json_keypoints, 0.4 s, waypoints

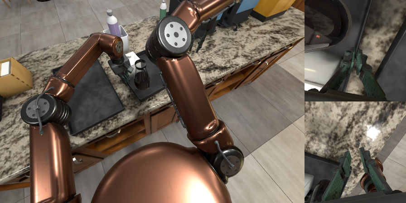R 579 -523 185, -1 0 -100, -73 -68 1, 26. L 654 -112 36, 1 -5 -100, -12 99 -5, 6. Camera 165 -32 642, 42 -23 -88, -47 -88 0
{"right": {"points": [580.6, -523.1, 304.5, 596.3, -507.6, 184.3, 562.5, -538.8, 184.7]}, "left": {"points": [653.5, -105.3, 156.3, 652.6, -98.8, 35.7, 655.7, -124.2, 37.1]}}

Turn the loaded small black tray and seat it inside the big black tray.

{"right": {"points": [631.4, -447.9, 294.5, 641.3, -427.8, 174.4, 620.0, -468.6, 174.6]}, "left": {"points": [666.7, -69.7, 153.5, 667.6, -74.9, 33.2, 668.9, -94.7, 35.7]}}
